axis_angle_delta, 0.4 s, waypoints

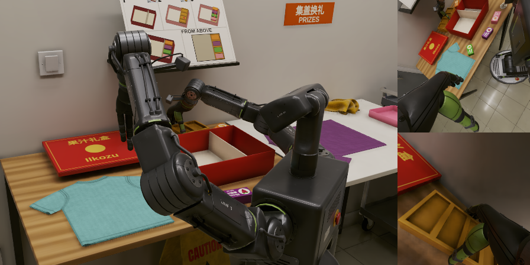R 657 -409 53, -1 0 -100, 92 -39 -1, 96, tips 15 -13 123, 21 106 124, 4 104 125, -12 103 121, -28 99 105. L 305 291 325, -24 33 -91, -52 75 41, 96, tips 15 12 123, 21 -106 124, 4 -106 125, -13 -107 122, -28 -104 102. Base. Camera -246 1032 731, 45 -81 -37, -87 -50 4

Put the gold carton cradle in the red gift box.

right position: -0.1 0.1 0.2; rotation: -0.38 -0.92 -0.03 0.7; gripper: 8.6; thumb: 0.0 1.6 0.4; index: 0.0 -0.8 0.3; middle: 0.0 -0.6 0.0; ring: 0.0 -0.2 0.1; little: 0.0 0.1 0.0
left position: 0.0 0.0 0.0
base: 0.0 0.0 0.0
